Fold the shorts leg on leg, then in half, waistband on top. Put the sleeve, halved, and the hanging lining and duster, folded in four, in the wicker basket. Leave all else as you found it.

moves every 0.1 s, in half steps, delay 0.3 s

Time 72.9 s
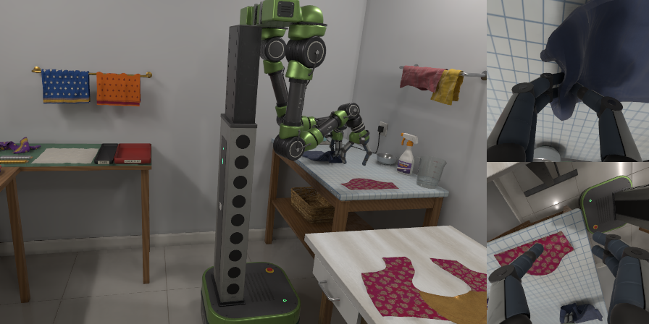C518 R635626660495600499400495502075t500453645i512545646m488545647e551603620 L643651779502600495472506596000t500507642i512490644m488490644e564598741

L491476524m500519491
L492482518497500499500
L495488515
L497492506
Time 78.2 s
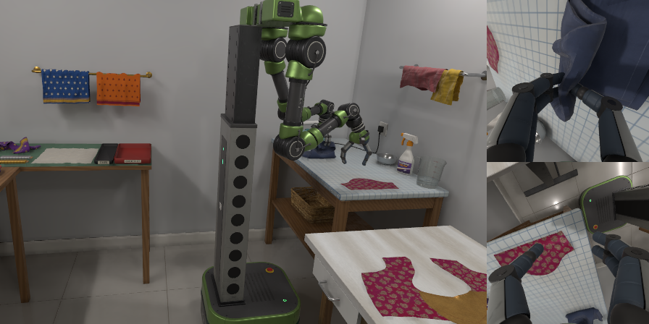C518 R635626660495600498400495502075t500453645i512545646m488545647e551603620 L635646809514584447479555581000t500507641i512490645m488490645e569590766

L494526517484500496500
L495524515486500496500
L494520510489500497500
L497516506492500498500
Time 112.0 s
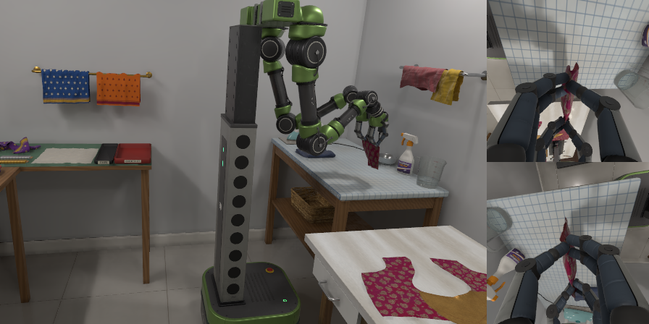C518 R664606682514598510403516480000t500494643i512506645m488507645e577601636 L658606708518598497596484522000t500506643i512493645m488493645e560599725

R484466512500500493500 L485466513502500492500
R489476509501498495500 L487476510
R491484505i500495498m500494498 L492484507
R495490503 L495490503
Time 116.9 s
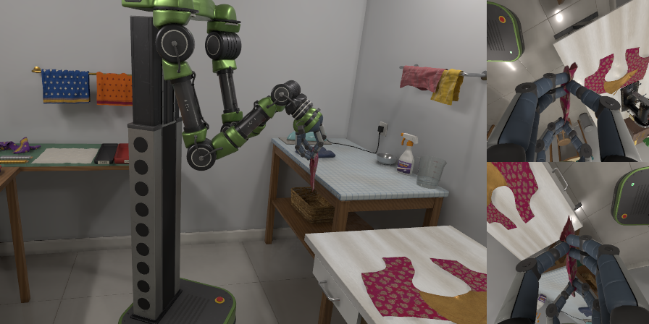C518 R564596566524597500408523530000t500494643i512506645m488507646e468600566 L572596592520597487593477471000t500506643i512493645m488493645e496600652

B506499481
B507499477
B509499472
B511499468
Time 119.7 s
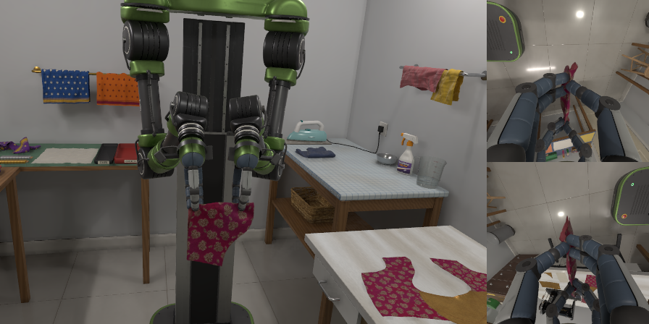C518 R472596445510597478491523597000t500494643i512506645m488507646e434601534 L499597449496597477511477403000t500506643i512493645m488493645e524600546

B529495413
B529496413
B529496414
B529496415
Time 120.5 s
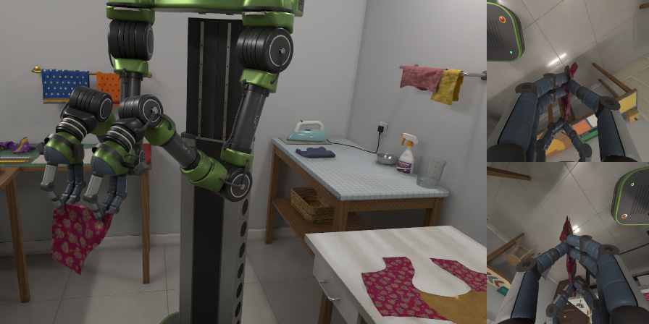C518 R395596441497597476543523587000t500494643i512506645m488507646e409601537 L420597430484597482458477412000t500506643i512493645m488493645e490600496

B526496424
B525497426
B524497428
B524497430
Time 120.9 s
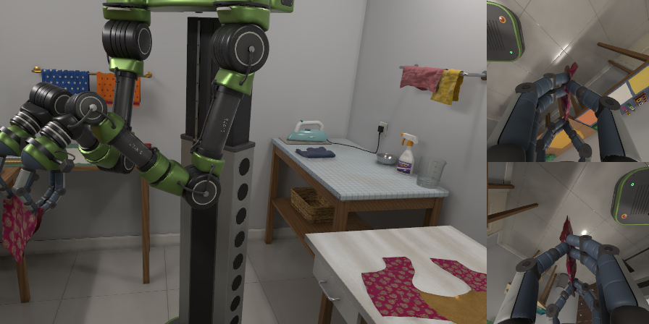C518 R363596452491597478563523574000t500494643i512506645m488507646e399601542 L385597435480597487438477425000t500506643i512493645m488493645e468600483

B523497434
B521498437
B520498440
B519498443
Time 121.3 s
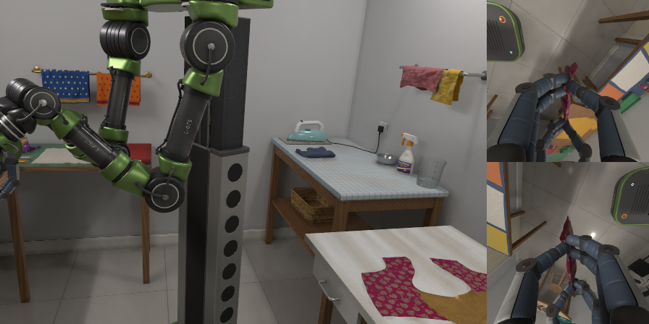C518 R339596468487597480577523559000t500494643i512506645m488507646e393601548 L356597447478597491424477439000t500506643i512493645m488493645e448600476

B518498447
B517498450
B516498454
B514498458
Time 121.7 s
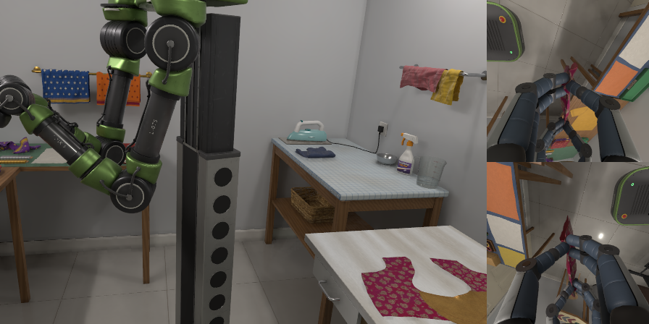C518 R323596483484597482585523547000t500494643i512506645m488507646e389601553 L337597459477597495415477452000t500506643i512493645m488493645e434600474

B513499462
B511499466
B510499471
B508499475
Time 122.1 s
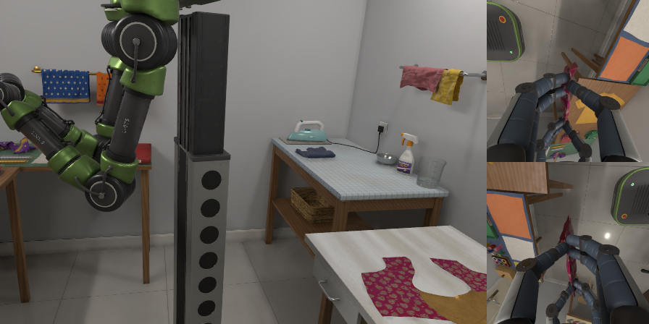C518 R310596499481597485591523534000t500494643i512506645m488507646e386601559 L320597474476597498409477465000t500506643i512493645m488493645e417600474

B507500479
B506500484
B504500489
B502500493
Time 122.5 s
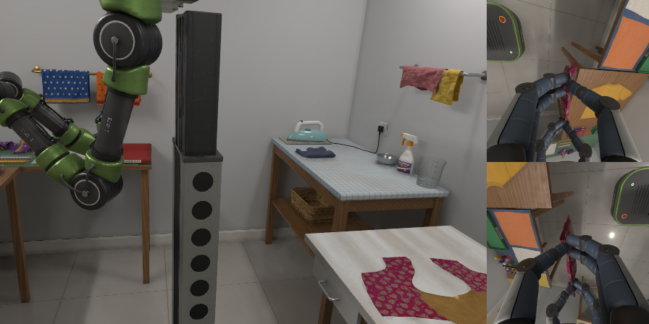C518 R304596509480597486594523526000t500494643i512506645m488507646e384601563 L312597483476597500407477472000t500506643i512493645m488493645e409600476

hold
hold
hold
hold
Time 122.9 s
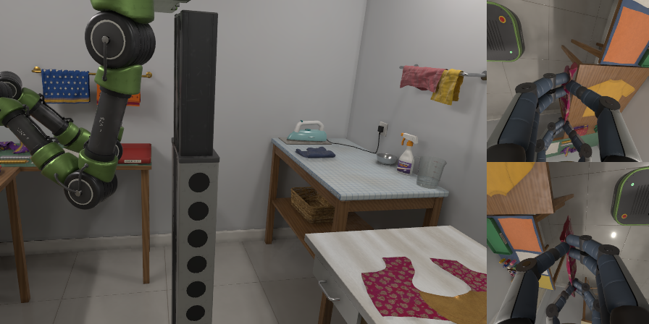C518 R303596511480597487594523524000t500494643i512506645m488507646e384601564 L310597485476597501406477474000t500506643i512493645m488493645e406600476

hold
hold
hold
hold
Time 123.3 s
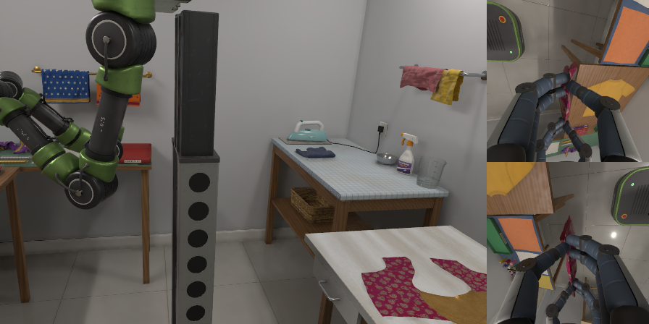C518 R303596511480597487594523524000t500494643i512506645m488507646e384601564 L310597485476597501406477474000t500506643i512493645m488493645e407600476

hold
B500500499
B501499496
B503498492
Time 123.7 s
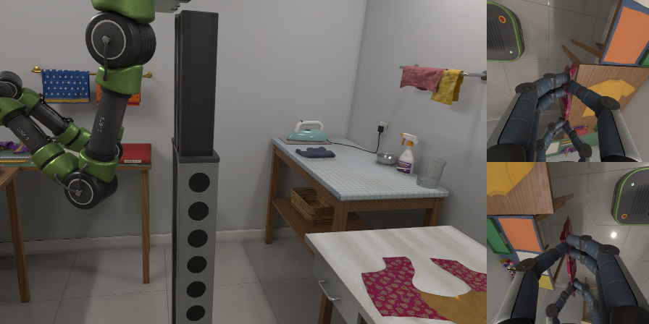C518 R303596511480597487594523524000t500494643i512506645m488507646e384601564 L310597485476597501406477474000t500506643i512493645m488493645e406600476

B505497488
B506496483
B507495478
B508494474
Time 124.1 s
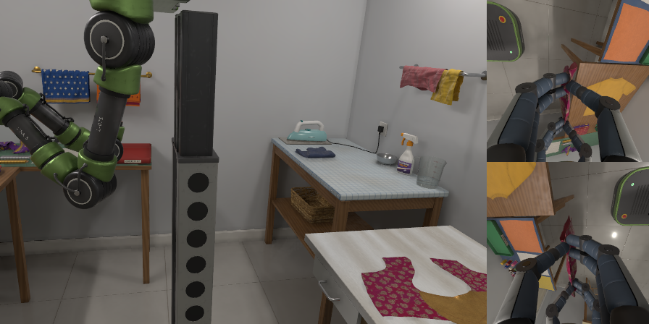C518 R301596514479597487595523522000t500494643i512506645m488507646e384600565 L308596488476597501406477476000t500506643i512493645m488493645e404600477

B510492470
B511491466
B513490461
B514490457
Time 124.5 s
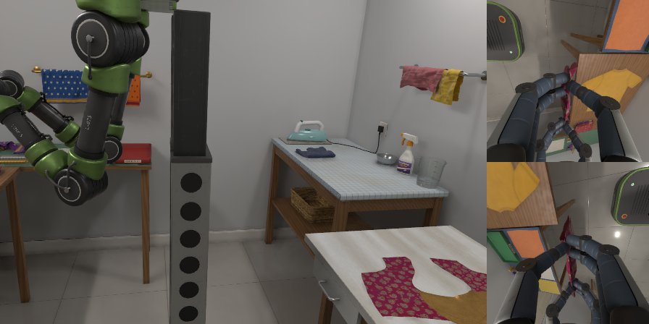C518 R296596526479597489596523515000t500494643i512506645m488507646e382601571 L301597500476597503404477484000t500506643i512493645m488493645e396600481

B515489453
B516488450
B518486446
B519485443
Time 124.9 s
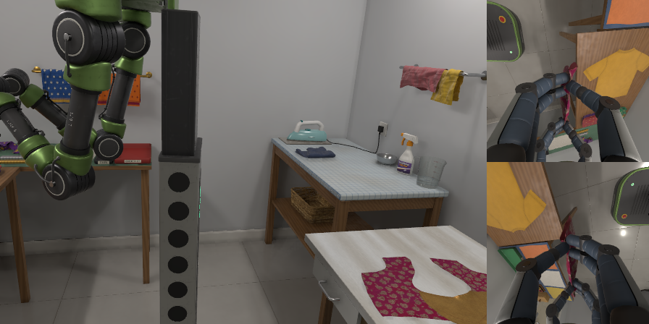C518 R291596544478597491597523504000t500494643i512506645m488507646e381600577 L293597517477597506403477494000t500506643i512493645m488493645e387600487

B519484439
B520484436
B521483433
B522482430
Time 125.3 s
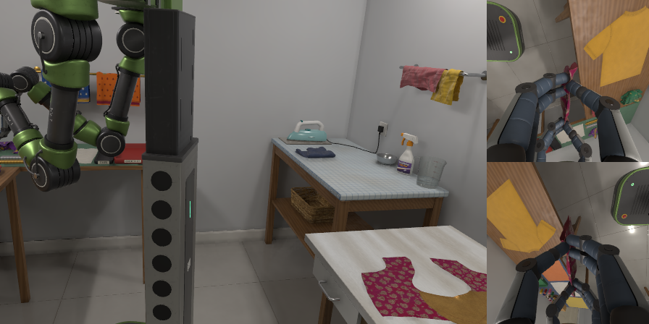C518 R286596576476597496596523486000t500494643i512506645m488507646e382601593 L283597549478597510403477512000t500506643i512493645m488493645e368600503

B523481427
B524481425
B525480423
B525480421
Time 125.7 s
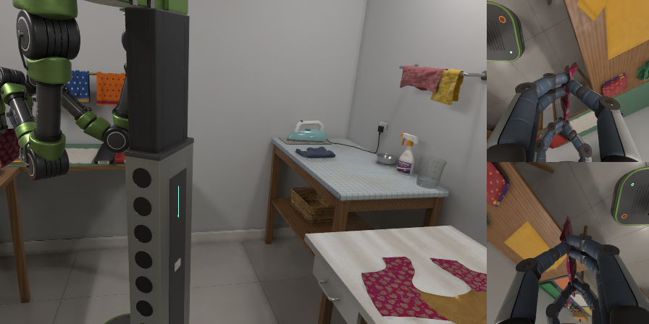C518 R288596611476597501591523466000t500494643i512506645m488507646e385601608 L280597586481597514408477532000t500506643i512493645m488493645e353600523

B526479419
B526479417
B526478416
B527478414
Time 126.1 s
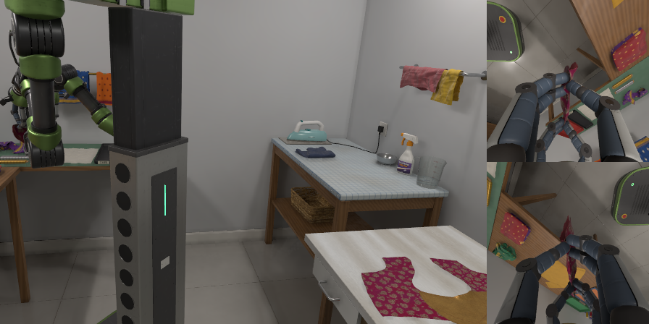C518 R299596650477597506581523445000t500494643i512506645m488507646e393601624 L285597627485597518418477553000t500506643i512493645m488493645e342600549

B527477413
B527477413
B527477413
B528477412
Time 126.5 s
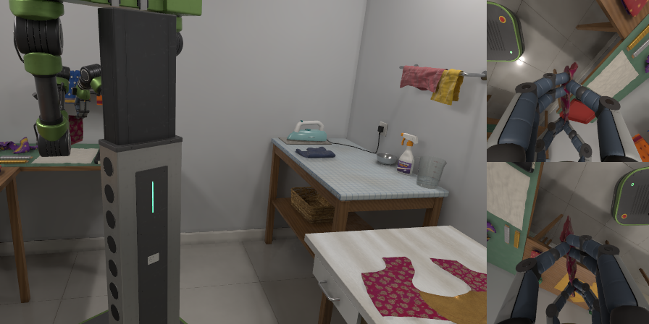C518 R322596688479597512564523427000t500494643i512506645m488507646e405601639 L301597670490597522435477572000t500506643i512493645m488493645e337600579

B528477412
B528478413
B527478413
B527477413
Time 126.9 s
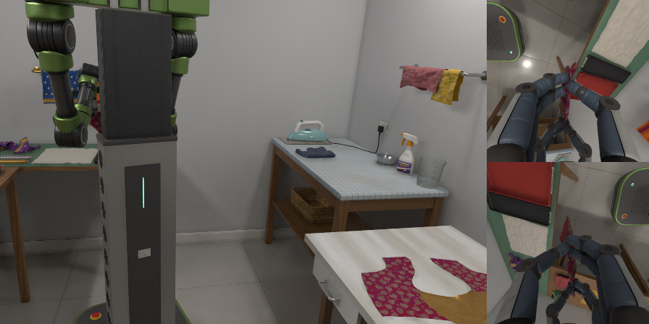C518 R354596720483597517542523412000t500494643i512506645m488507646e421601650 L329597707496597523456477587000t500506643i512493645m488493645e340600611

R502498496 B527477414
B527478416
B526479417
B525479419
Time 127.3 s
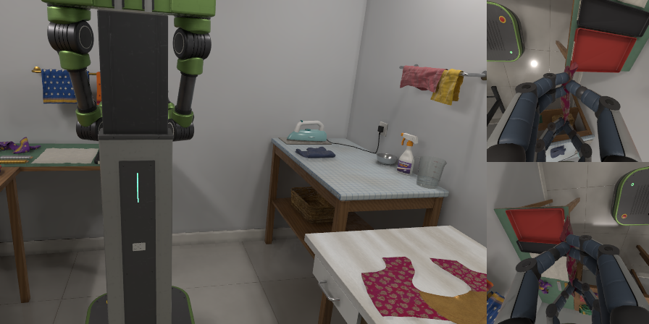C518 R392596741488597521518523404000t500494643i512506645m488507646e439601657 L365597736502597524480477595000t500506643i512493645m488493645e350600640

B525480421
B525480423
B524481424
B523481427
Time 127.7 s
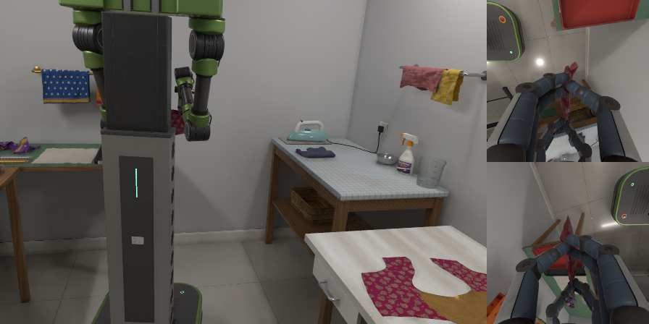C518 R432596752494597523494523403000t500494643i512506645m488507646e458601659 L405597753508597522504477597000t500506643i512493645m488493645e367600664

B522482430
B522483433
B521484435
B519484438
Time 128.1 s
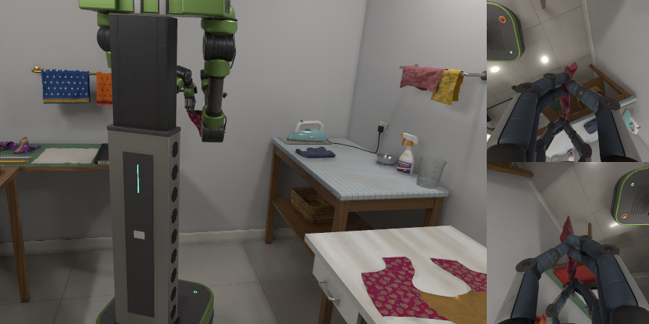C518 R470596753499597524473523406000t500494643i512506645m488507646e474601656 L444597760513597520525477594000t500506643i512493645m488493645e387600682

B518485442
B518486446
L498498497 B517488449
B515488453
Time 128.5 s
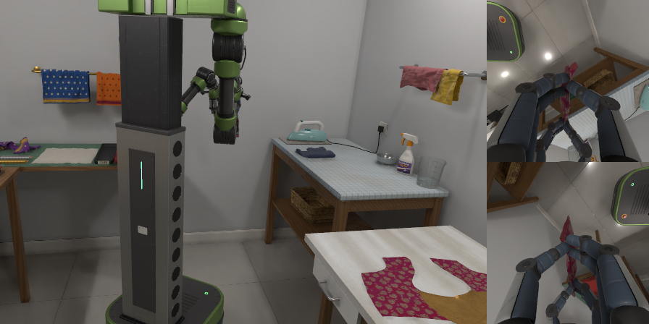C518 R501596747503597524456523413000t500494643i512506645m488507646e487601652 L477597759516597517542477588000t500506643i512493645m488493645e406600693

B514489457
B513490461
B511492465
B510493469
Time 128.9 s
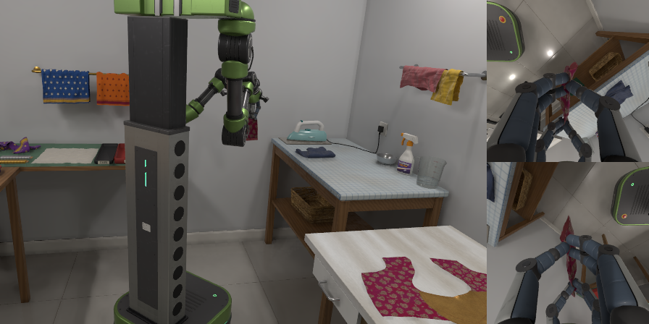C518 R524596739507597523444523420000t500494643i512506645m488507646e497601647 L502597754518597515555477581000t500506643i512493645m488493645e422600699

B509494474
B507495478
B505496482
B504496487
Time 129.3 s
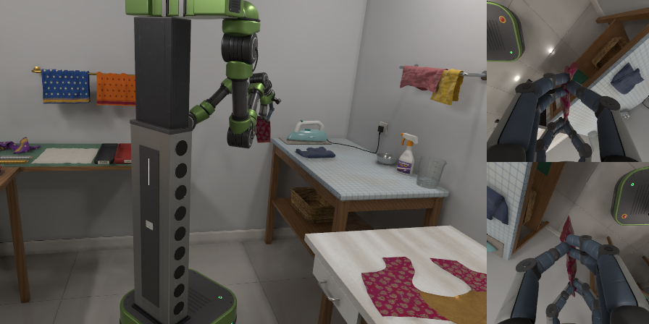C518 R539596732509597522437523426000t500494643i512506645m488507646e502601642 L518597749520597513562477575000t500506643i512493645m488493645e433600701

B503497492
B502499496
hold
hold
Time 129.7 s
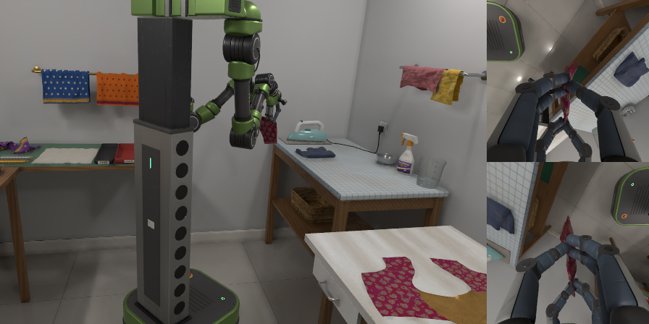C518 R545596728510597522434523429000t500494643i512506645m488507646e505601640 L525597746520597512565477572000t500506643i512493645m488493645e438600702

hold
hold
hold
hold
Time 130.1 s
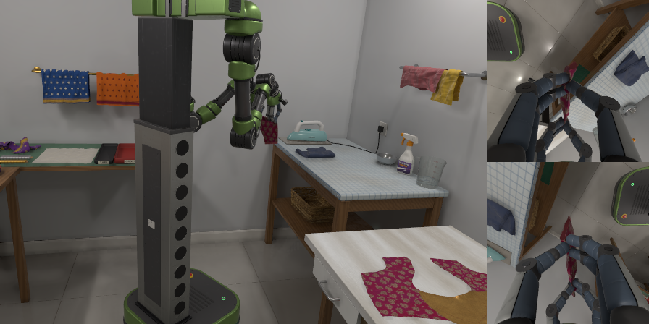C518 R545596728510597522433523429000t500494643i512506645m488507646e505601640 L525597746520597512565477572000t500506643i512493645m488493645e439600702

R499502498 L499502498
R497506499e501508502 L497506499e501508502
R497514499e501516502 L497514499e501516502
R499522498e501526502 L497522499e503524501
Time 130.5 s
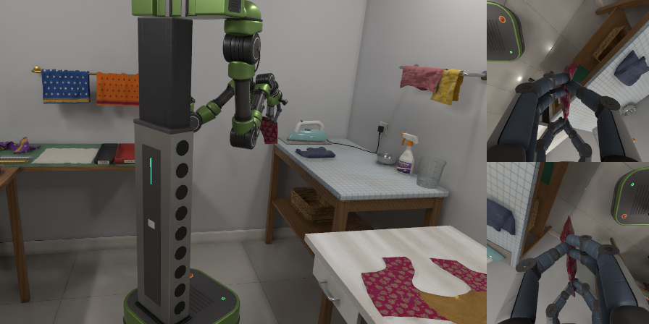C518 R545596728510597522434523429000t500494643i512506645m488507646e505601640 L525597746521597512565477572000t500506643i512493645m488493645e439600702

R499530498e501532502 L499530498e503532501
R499540498e501542502 L499540498e503542501
R499548498e501550502 L499548498e501550502
R499556498e500554500 L497556499e500554500
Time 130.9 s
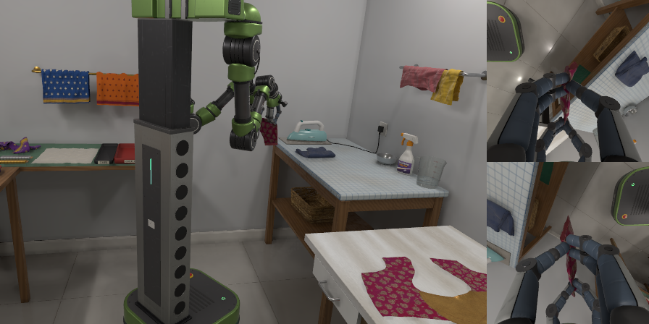C518 R545600728510597522434523429000t500494643i512506645m488507646e505604640 L525600746521597512565477572000t500506643i512493645m488493645e439603702

R499562498e500556496 L497562499e495556499
R499564498e499556494 L497564499e495556499
R498562497e499556494 L499562498e495556499
R498556497e499554498 L499556498e500554500
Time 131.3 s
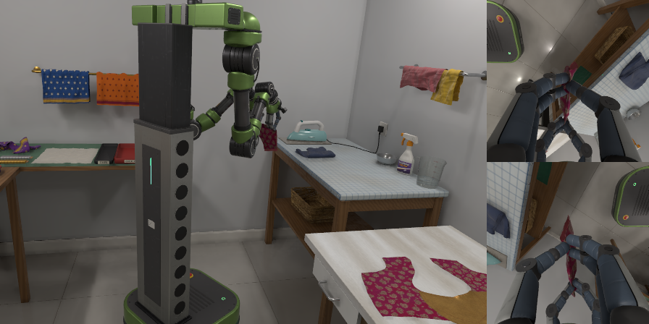C518 R545609728510597522434523429000t500494643i512506645m488507646e505613640 L525609746520597512565477572000t500506643i512493645m488493645e438612702

R499552498e500554500 L499552498e500554500
R499552498e501552502 L497552499e500554500
R499550498e502552503 L497550499e503552501
R499552498e501554502 L497550499e501554502
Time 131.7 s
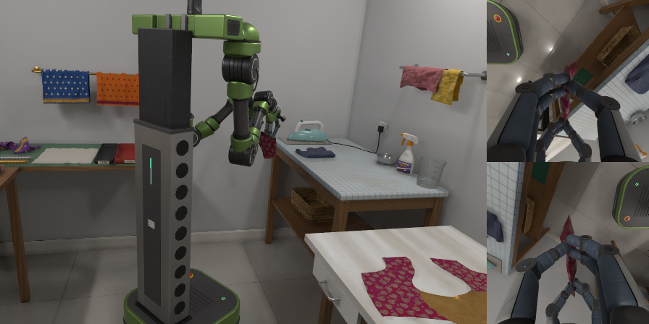C518 R545619728510597522434523429000t500494643i512506645m488507646e504622639 L525620746520597512565477572000t500506643i512493645m488493645e438621702

R499554498e501554502 L499552498e501554502
R499552498e501554502 L499552498e503554501
R499550498e501554502 L499550498e503554501
R499552498e501554502 L497552499e500554500
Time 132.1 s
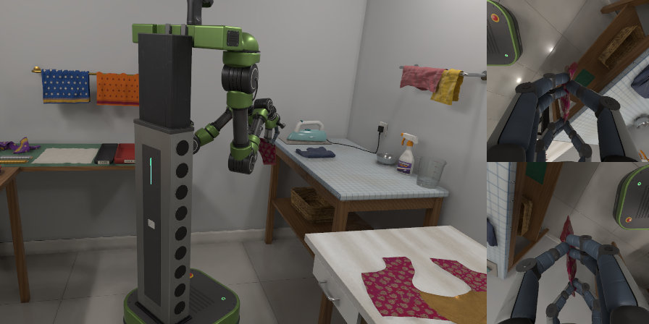C518 R545628728510597522434523429000t500494643i512506645m488507646e504631639 L525628746521597512565477572000t500506643i512493645m488493645e438630702

R499552498e501554502 L497552499e500554500
R499552498e501554502 L497552499e501554502
R499554498e500554500 L499554498e500554500
R499552498e500554500 L499554498e500554500
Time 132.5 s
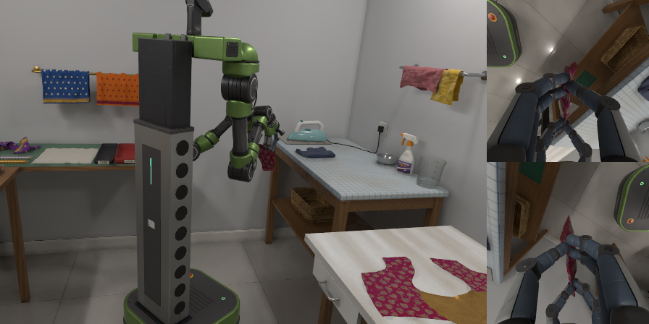C518 R545637728510597522434523429000t500494643i512506645m488507646e504640639 L525637746521597512565477572000t500506643i512493645m488493645e438639702

R499552498e500554500 L499552498e500554500
R499550498e501554502 L497550499e503554501
R497554499e501554502 L497552499e501554502
R497552499e501554502 L497552499e501554502
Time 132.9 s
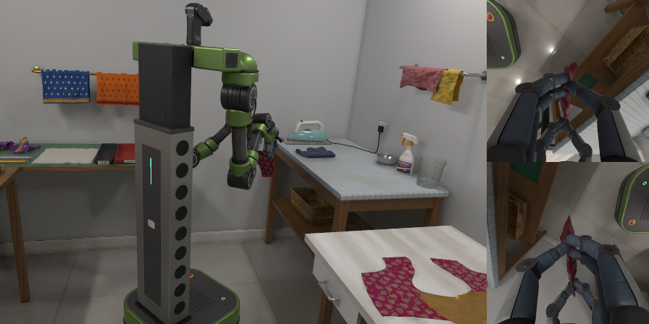C518 R545645728510597522434523429000t500494643i512506645m488507646e504647639 L525645746521597512565477572000t500506643i512493645m488493645e438646702

R499554498e500554500 L497554499e500554500
R499552498e501554502 L499552498e501554502
R499554498e500554500 L499554498e501554502
R499554498e500554500 L499554498e500554500
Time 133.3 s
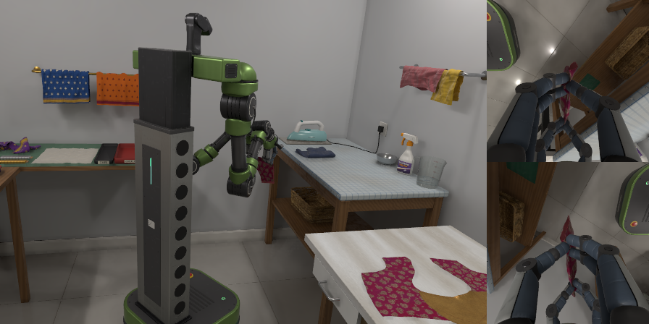C518 R545655728510597522434523429000t500494643i512506645m488507646e504658639 L525655746520597512565477572000t500506643i512493645m488493645e438657702

R499550498e501554502 L499552498e501554502
R499554498e500554500 L497554499e500554500
R499552498e501554502 L498552501e501554502
R499552498e501554502 L498550501e503554501
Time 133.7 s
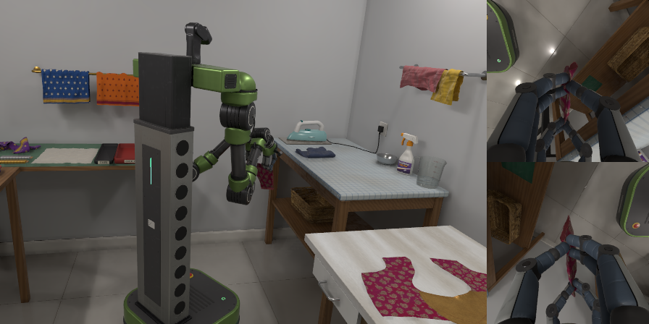C518 R545664728510597522434523429000t500494643i512506645m488507646e504667639 L525665746520597512565477572000t500506643i512493645m488493645e438666702

R499552498e501554502 L500550500e503554501
R499554498e500554500 L499554498e500554500
R499552498e501554502 L499552498e500554500
R499552498e501554502 L497554499e500554500
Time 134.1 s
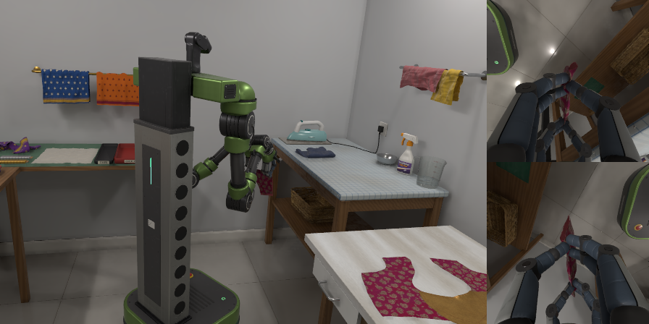C518 R545673728510597522433523429000t500494643i512506645m488507646e504676639 L525673746521597512565477572000t500506643i512493645m488493645e438675702

R499550498e501554502 L497552499e501554502
R500550500e502554503 L497550499e503554501
R500546500e503554505 L499546498e505554501
R499540498e502550508 L499538498e509550504
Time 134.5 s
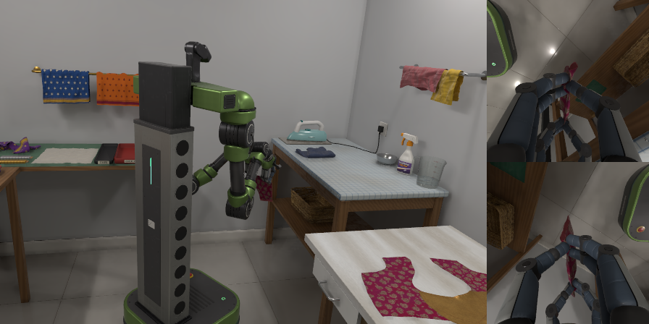C518 R545682728510597522433523429000t500494643i512506645m488507646e504685639 L525683746521597512565477572000t500506643i512493645m488493645e438685702

R499532498e503540505 L499532498e506540503
R499522498e502528503 L497522499e504528502
R499512498 L497514499
hold
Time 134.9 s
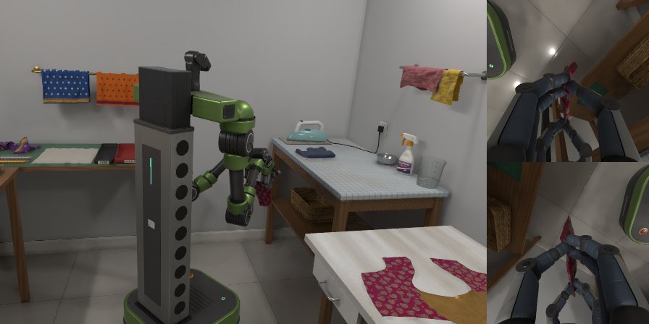C518 R545690728510597522433523429000t500494643i512506645m488507646e505694640 L525690746521597512565477572000t500506643i512493645m488493645e439693702

L500502500
hold
hold
hold
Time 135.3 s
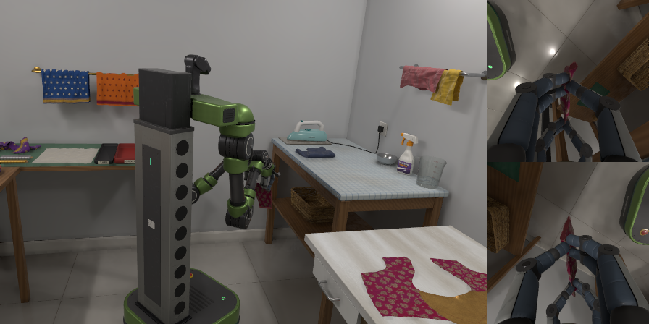C518 R545691728510597522434523429000t500494643i512506645m488507646e505695640 L525691746521597512565477572000t500506643i512493645m488493645e439695702

hold
R499498498502500499500 L497498499502500499500
R498496501503500498500 L497494499503500498500
R498490501506500494500 L497490499506500494500
R498484501508500491500 L497484502508500491500
R497476502512500489500 L497478502512500489500
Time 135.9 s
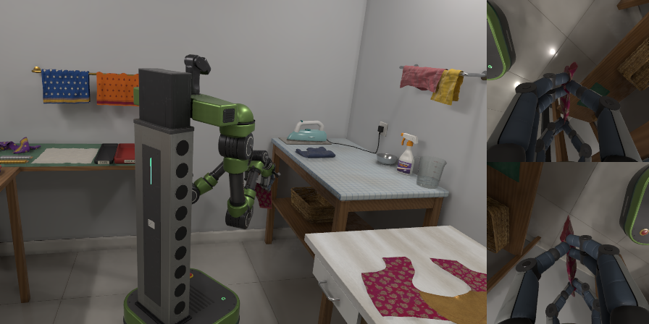C518 R545691728510597522434523429000t500494643i512506645m488507646e505695640 L525691746521597513565477572000t500506643i512493645m488493645e439695702

R496470500517500486500 L497470502516500484500
R495464503520500482500 L495464503520500482500
R495458503522500478500 L496458505522500478500
R496456505526500476500 L494456506526500476500
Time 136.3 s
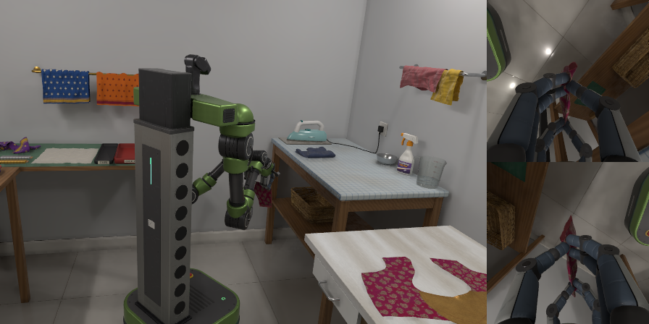C518 R545688729515595527435530430000t500494643i512506645m488507646e503696638 L525689747525595518564470571000t500506643i512493645m488493645e436696701

R495454503527500475500 L496452505527500475500
R496454505527500475500 L494454506527500475500
R494454506527500475500 L496452505527500475500
R496454505527500475500 L494454506527500475500
